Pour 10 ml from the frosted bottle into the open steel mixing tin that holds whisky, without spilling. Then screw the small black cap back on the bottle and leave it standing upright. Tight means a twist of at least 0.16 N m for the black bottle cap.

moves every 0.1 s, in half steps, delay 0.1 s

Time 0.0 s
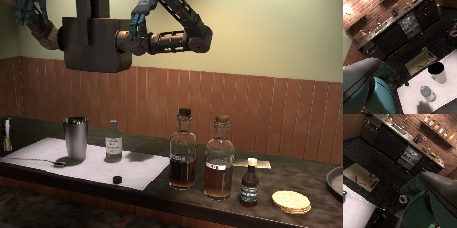C515 R376510599501600500466500406096t515488623i521606624m504606625r487607622e320481685 L473520595500600501534499594096t515512623i521394624m504394625r487393622e535527666

hold
B500503501
B500509503
B500519506
B500529510
B500538513
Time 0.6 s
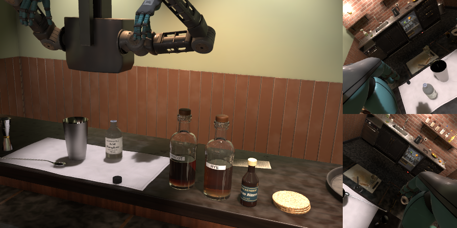C515 R384510596501600500467500406096t515488623i521606624m504606625r487607622e327481681 L481521593500600501533500594096t515512623i521394624m504394625r487393622e542527665

B501546516
B502554518
B502561520
B503566522
B505569523
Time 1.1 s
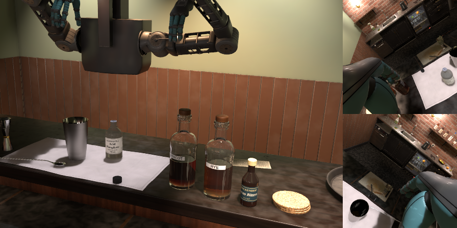C515 R419510585501600500473500404096t515488623i521606624m504606625r487607622e357481666 L516521589500600501527499596096t515512623i521394624m504394625r487393622e572527664

B506571524
B507572525
B508572525
B510571524
B511568523
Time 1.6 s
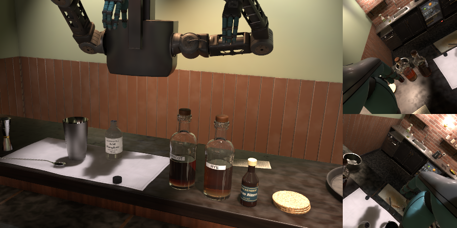C515 R461510572501600500481500402096t515488623i521606624m504606625r487607622e388481650 L557520583500600500519500598096t515512623i521394624m504394625r487393622e603527664

B511563522
B510558521
B510551518
B510544516
B509536513
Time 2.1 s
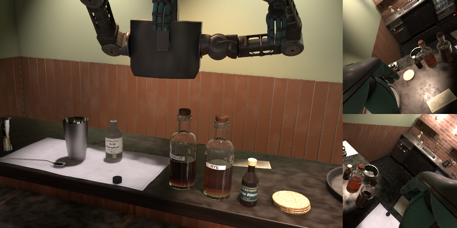C515 R500510561501600500488500401096t515488623i521606624m504606625r487607622e423481633 L595520580500600500512500599096t515512623i521394624m504394625r487393622e636527663

B507527510
B504518506
B502509503
hold
hold
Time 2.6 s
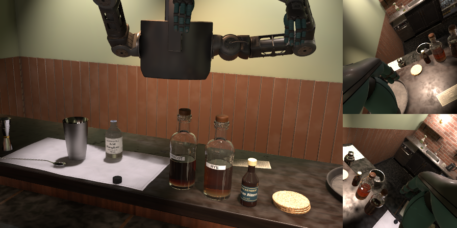C515 R513510557501600500491500400096t515488623i521606624m504606625r487607622e437481626 L608520578500600500509500600096t515512623i521394624m504394625r487393622e650527663

hold
hold
hold
Re499506494
Re497524479
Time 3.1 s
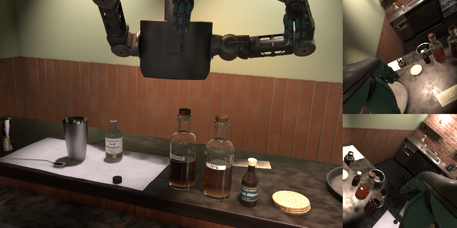C515 R513510558501600500491500400096t515488623i521606624m504606625r487607622e437481627 L608520578500600501509499600096t515512623i521394624m504394625r487393622e649527663

R502500501e494544464
Re496554458
Re500558459
R500500500e506558461
Re512560463
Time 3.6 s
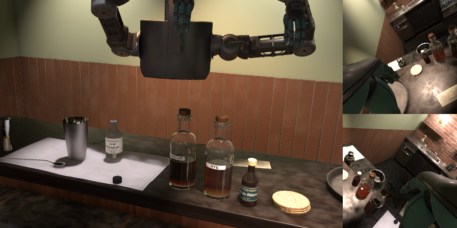C515 R513510558501600500491500400096t515488623i521606624m504606625r487607622e436491619 L608520578500600501509499600096t515512623i521394624m504394625r487393622e650527663

Re517560467
Re523560470
Re525558474 Lt500498501i500502501m500502500r500502500
R487510494501498493500 L496516486501498506500t500496501i500505501m500505500r500505500
R466526485503494484500e445530494 L490540468500498513500t500496501r500505500
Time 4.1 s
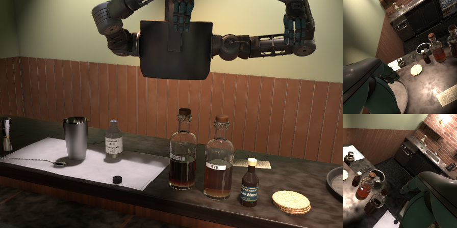C515 R513510557501600500491500400096t515488623i521606624m504606625r487607622e440506610 L608520578500600500509500600096t515511623i521395625m504395625r487394622e650526663

R445542475506492477500e404526506 L484566450498496522500t500496501i500504500m500505500r500505500
R435552472509488471500 L480578439497494526500t500493501i500503500m500501500
R429556470510488466500 L480584434498492527500t500498500i500501500m500501500r500501500
R427558468508488465500 L479586431498492527500m500501500
R425560471507490464500 L477588431497494529500
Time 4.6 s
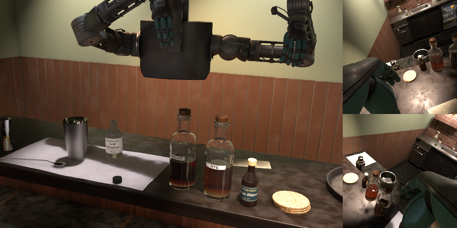C515 R499521551525597506500506400096t515488623i521606624m504606625r487607622e420518611 L603538564480598499504502600089t515504625i521401625m504400625r488400622e649538658

R422560474507492464500 L473588436497494529500
R420560483504498464500 L463586441498494527500
R421560492499502463500 L451584449500494526500
R420560499499504463500e421592564 L443584456499496523500
R421560502499506463500e432590569 L438584462499496523500
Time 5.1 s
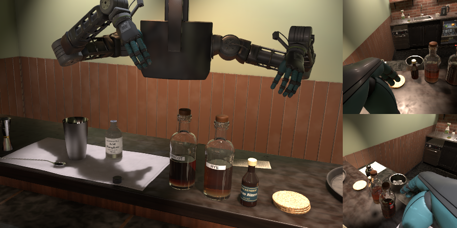C515 R480536547554584509506506400096t515488623i521606624m504606625r487607622e398539620 L592561549457590497498502600090t515506624i521401625m504401625r488400622e646552653

R421560504497508463500e434576580 L434582463499496523500
R418560508495510465500 L433582465501496521500
R416558513496514468500 L432582467501496521500
R417554519494518469500 L429578470501496521500
R417550525493522471500 L421572476501496521500
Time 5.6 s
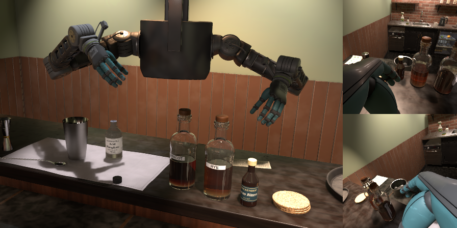C515 R460550549577564499498502400096t515488623i521606624m504606625r487607622e381557642 L575582541441581496494501600090t515506624i521401625m504401625r488400622e638569647

R416548526495524472500 L412566484501498521500
R417546527493526474500 L405558492501500521500
R418546530492528475500 L403552498501500521500
R418546533492528478500 L401548501499500520500
R417544537494530479500 L399548502500500518500
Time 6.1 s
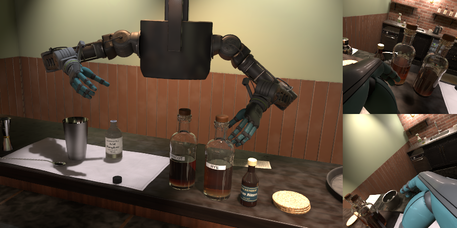C515 R439562556587544477475497403096t515488623i521606624m504606625r487607622e368556671 L551597538427568496493499600090t515506624i521401625m504401625r488400622e627584643

R428534536496528483500 L412542502500500516500
R442526532496524489500 L431532502500500513500
R454520530498520493500e498408530 L445524501500500513500e479520501
R457520529497520495500 L445522501500500513500e463526498
R447524536497526495500 L424522507500500513500e449536499
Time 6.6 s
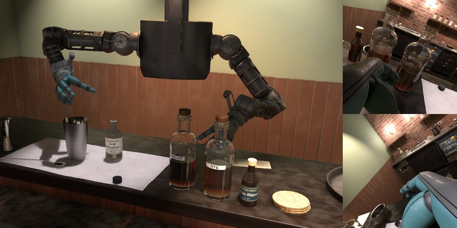C515 R422569565583533455453497412096t515488623i521606624m504606625r487607622e365528688 L529607539418557496494498600090t515506624i521401625m504401625r488400622e613596642

R430528546498532493500 L403520516499502517500e436544502
R421532554499536492500 L394510524497502519500e436540504
R425536552496536492500 L396500528499502520500
R440552538496534492500 L395494530497504519500
R458568520498530493500 L395494530497504519500
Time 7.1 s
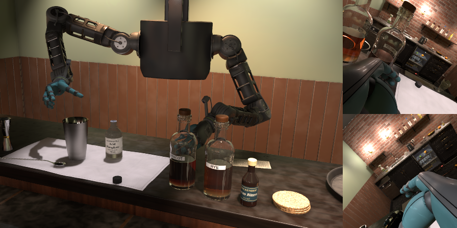C515 R405577575569527433431499428096t515488623i521606624m504606625r487607622e368511691 L505609545411545497496498600090t515506624i521401625m504401625r488400622e600604643

R491580492498518496500 L396494531497504519500
R517582473498508499500 L399494531497502519500
R532576464 L407494527499502517500
R532566464 L417494525498502514500e451510503
R527556468 L431494521497502513500e470502493
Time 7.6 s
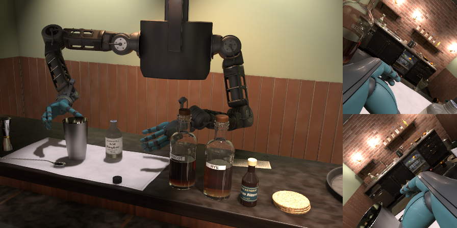C515 R406596571562524425423500436096t515488623i521606624m504606625r487607622e364532688 L480607553405530499499499600090t515506624i521401625m504401625r488400622e582611646

R523546475 L445496516498502512500e475502495
R513526487 L468498510
R504508495 L486500504
hold
hold
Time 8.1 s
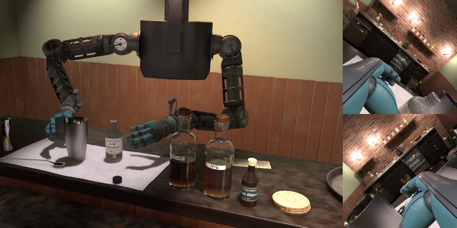C515 R409604567562524425423500436096t515488623i521606624m504606625r487607622e365548687 L470606556403524500500500600090t515506624i521401625m504401625r488400622e576612645

hold
R500500500
hold
R497500500
hold
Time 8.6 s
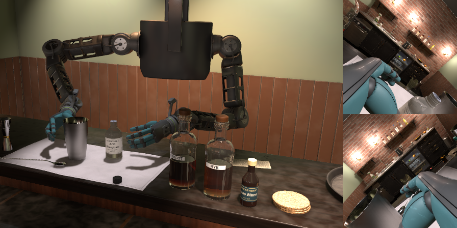C515 R409604567562524425423500436096t515488623i521606624m504606625r487607622e365548687 L470606556403524500500500600090t515506624i521401625m504401625r488400622e577612645

hold
hold
R513506485 L483510502
R527514468 L465522505
R536516457 L452528504
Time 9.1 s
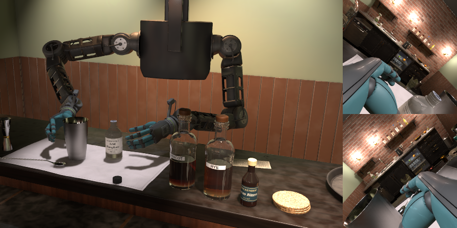C515 R410605565562525425423500436096t515488623i521606624m504606625r487607622e365550687 L468607556403524500500500600090t515506624i521401625m504401625r488400622e576612645

R536516457 L452526504
R533514460 L453520503
R531514466 L457516501
R527512471e515532473 L462512499
R522510474t500505501i500495501m500495500r500495500e511518471 L467510499t500494500i500505500m500505500r500505500
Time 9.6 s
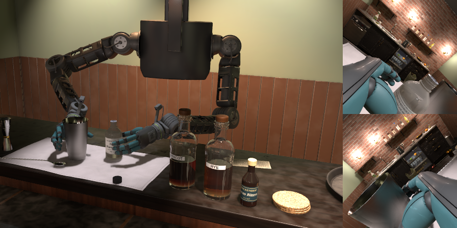C515 R419609555562525426423500436096t515488623i521606624m504606625r487607622e370566681 L456613557403524500500500600090t515506624i521401625m504401625r488400622e566612646

R518506478e509512474 L473508498
R514506483m500495500r500495500e507508480 L480506499i500505500m500505500r500505500
R510504491t500506501i500497501m500499500 L486504501t500497500m500501500r500504500
Rt500501500i500499500m500499500 Lt500488501i500507501m500504500
Lt500499500i500501500m500502500
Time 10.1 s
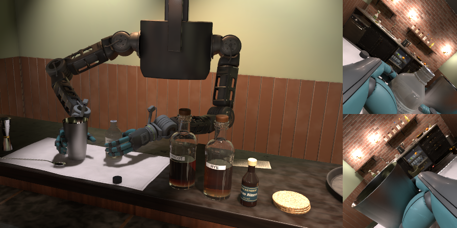C515 R422610550562524425423500436091t515495624i521600626m504601625r488601622e372569676 L451614557403524500500500600078t515499624i521407625m504406625r488406622e560611645

Rt500499500i500496500m500495500r500495500 Lt500496500i500504500m500505500r500505500
Ri500496500 Lt500499499m500505500r500505500
Rt500501500i500495500m500495500r500495500 Li500504500m500505500r500505500
Ri500496500m500495500r500495500 Lt500496500i500504500m500505500r500505500
Rt499500500i500496500m500495500r500495500 Lt499495500i500504500m500505500r500505500
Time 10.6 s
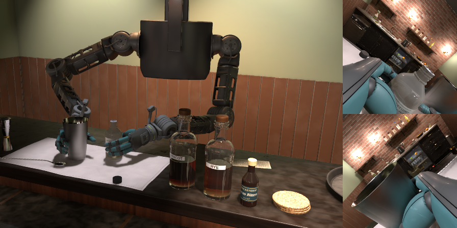C515 R422610550562525425423500436085t515495624i521594626m504596625r488596622e372569676 L451614557403524500500500600065t516492624i521412626m504413625r488412622e560611645

Rt500499500i500496500m500495500r500495500 Li500504500m500505500r500505500
Ri500496500m500495500r500495500 Lt500496500i500504500m500505500r500505500
Ri500496500m500495500r500495500 Lt500496500i500504500m500505500r500505500
Ri500496500m500495500r500495500 Lt500501500i500505500m500505500r500505500
Ri500496500m500495500r500495500 Li500505500m500505500r500505500
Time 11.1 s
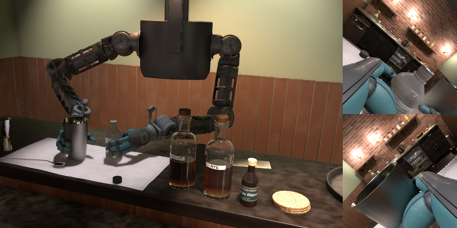C515 R422610550562525425423500436078t515494624i521587626m504587625r488587622e372569676 L451614557403524500500500600052t515487624i521419626m504421625r488421622e560611645

Ri500496500m500495500r500495500 Li500505500m500505500r500505500
Ri500496500m500495500r500495500 Li500505500m500505500r499500500
Ri500496500m500495500r500495500 Li500505500m500505500r500499500
Ri501500500m500495500r500495500 Li500506500m499500500r500498500
Ri500501500m500495500r500499500 Li500506500
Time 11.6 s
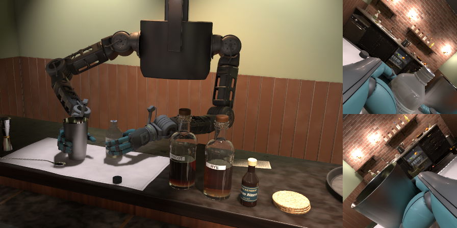C515 R422610550562525425423500436073t515494624i521583626m504580625r488581622e372569676 L451614557403524500500500600049t515490624i521426626m504426626r487422622e560611645

Rm500495500r500501500 Li500506500m500499500
Rm500495500 Lt501483499i500508498m500506499r500502500
Rt500507502i500497500m500498500r500499500 Lt502467494i500515495m501510497r500504499
Rt500525502i500487499m500495498r500497500 Lt504456488i499522492m501513496r500506499
Rt501541500i500479497m500490497r500495499 Lr500506499
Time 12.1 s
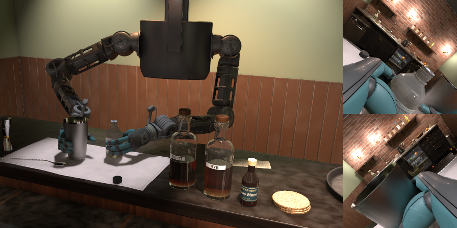C515 R422610550562525425423500436067t515497625i521582625m504577626r488581622e372569676 L450614557403524500500500600043t515486624i521430625m504427625r487424621e560611645

Rt501543497i499477496m500487496r500493499 Lt503459488i499524493m500515496
Rt501536497m500485495r500491499
hold
hold
Ri500480497r501491499
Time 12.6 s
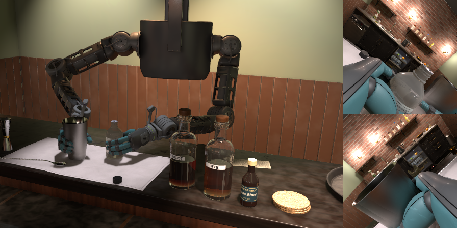C515 R422610550562524425423500436055t516508625i520579624m504576625r487580622e372569676 L450614557403524500500500600042t516485624i521430625m504427626r487424621e560611645

L501496498
R500494500 L501476498497500497500
R500486500e493482496 L498452496492500494500e499496489
R500474500e489474494 L492424485486500486500t502462488r501507499e496486468
R498468499e490472497 L486408473481500479500e498474443
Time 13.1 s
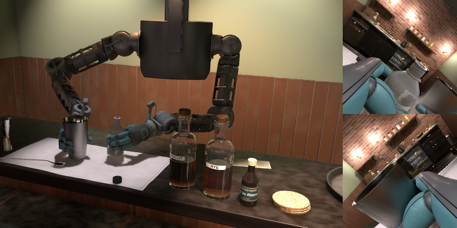C515 R422608551562525425423500436055t516507625i520579624m504576625r487580622e371567675 L450607556404529499501505600035t515481623i521432625m504430625r487424621e560610643

R498466499 L480400465476500475500t502465490e494462430
R498468499t499532497 L478406461473500473500e497450417
R500470500 L476412460472500471500e492446418
R498474499 L479420459470500470500e496440421
R500478500e494480498 L480442465470500470500e498440431
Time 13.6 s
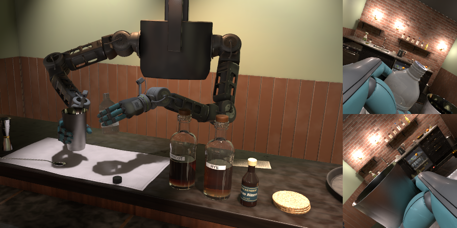C515 R422601550562524425423500436054t515508625i520579624m504576625r487580622e370562675 L445586546413548491504525597035t515481623i521432625m504430625r487424621e558601627

R498480499e494480495 L481464466470500470500e495446444
R498488499 L483480467472498471500e489456460
L480482471472500471500e489452460
L479482472472500471500e495446456
L480484471472500471500e491448461
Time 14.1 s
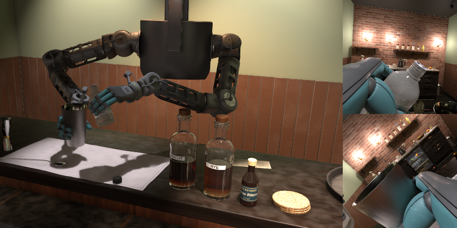C515 R422598551562524425423500436054t515508625i520579624m504576625r487580622e369559675 L441579537427564476514548587035t515481623i521432625m504430625r487424621e556588613

L482486477472500471500e494446464
L485486487472500471500e494450469
L488488495473498473500e495464481
L492492504476500475500
L492494506481500479500
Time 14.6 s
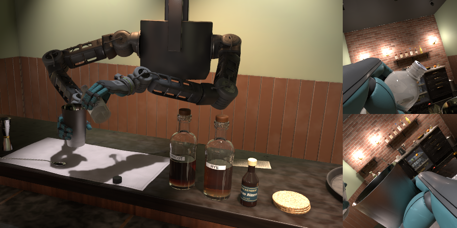C515 R422598550562524425423500436054t515508625i520579624m504576625r487580622e369559675 L438576533444572459527563573035t515481623i521432625m504430625r487424621e554575605

L495494506484500484500e499480489
L495496503491500490500e501484490
Lt501465489m501512495r501508499
hold
hold
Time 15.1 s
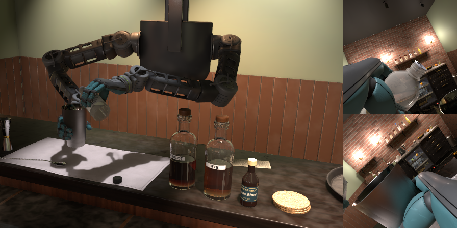C515 R422598550562524425423500436054t515508625i520579624m504576625r487580622e369559675 L437576533451573452533566567035t515481623i521432625m504430625r488424621e553572603

hold
hold
L494506501492496491500e495484493
L487512500484494482500e488470490
L483516499479494478500e482462487
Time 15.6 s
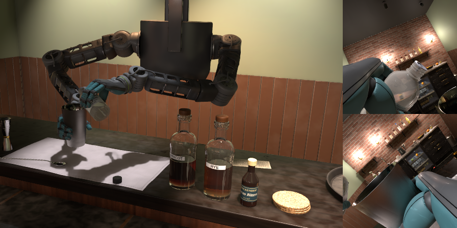C515 R422598550562524425423500436054t515508625i520579624m504576625r487580622e369559675 L437577533455573449535567565035t515482623i521433625m504430625r488425622e553571603

L484516497481494476500e478462489
L489508501479494475500e482458487
L491496505476498475500e487454487
L495490506476500475500e491462490
L497488503476500475500e489474494
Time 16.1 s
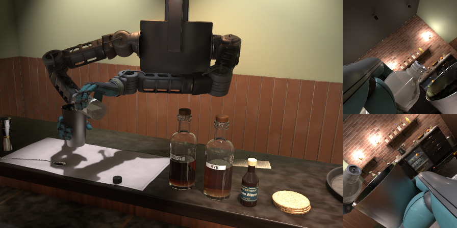C515 R422598550562524425423500436054t515508625i520579624m504576625r487580622e369559675 L434578533471569433547571553035t515482623i521433625m504430625r488425622e549561600

L497488503476500475500e491478495
L497486503476500475500
L497484503476500475500
L496486502478500476500
Rt501531497i500481498 L497490500484500484500
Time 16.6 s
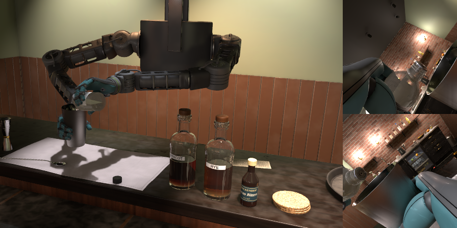C515 R422598550562524425423500436054t515508625i520579624m504576625r487580622e369559675 L434575533485558420562568538035t515482623i521433625m504430625r488425622e546555599

hold
hold
hold
hold
hold
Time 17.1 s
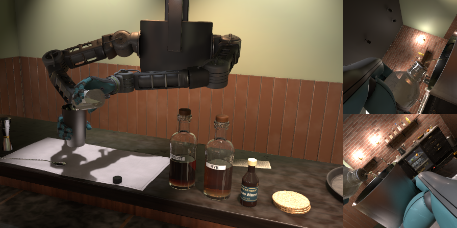C515 R422598550562524425423500436054t515509625i520579624m504576625r487580622e369559675 L434574533488554417566567534035t515482623i521433625m504431625r488425622e546554599

hold
hold
hold
hold
hold
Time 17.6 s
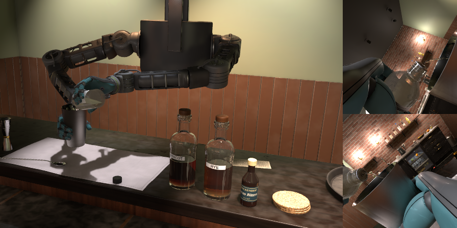C515 R422598550562524425423500436054t515509625i520579624m504576625r487580622e369559675 L434574533488554417566567534035t515482623i521433625m504431625r488425622e546554599

hold
hold
hold
hold
Li499520494r500508498
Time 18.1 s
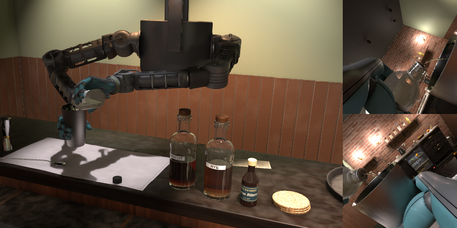C515 R422598550562524425423500436054t515509625i520579624m504576625r487580622e369559675 L434574533488554417565567534035t515482623i521433625m504431625r488425622e546554599

hold
L500500500502500501500
L501504498511500509500
L503508497520500519500
L503510497524500525500
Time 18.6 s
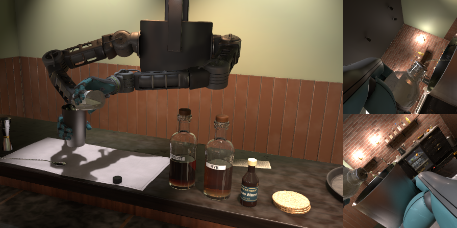C515 R422598550562524425423500436054t515509625i520579624m504576625r487580622e369559675 L434575533485558420563568538035t515482623i520432625m504431625r488425621e546555599

L501512498524500525500
L501510498524500525500e507512501
L503508497525500523500e511498496
L505506494525500523500e511490493
L506506492524500525500e514496496
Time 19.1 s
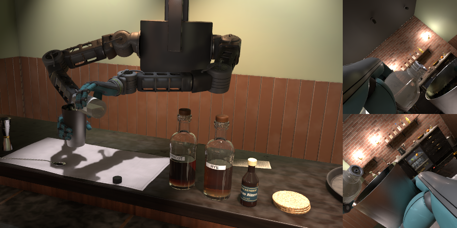C515 R422598550562524425423500436054t515509625i520579624m504576625r487580622e369559675 L434578533472569434547570553035t515482623i520432625m504431625r488425621e548558599

L508506494524500525500e517496496
L507508495523500522500e515494494
L504502495514500514500e509492495
L503500497506500505500
L500498500t500465490m500511496r501508498
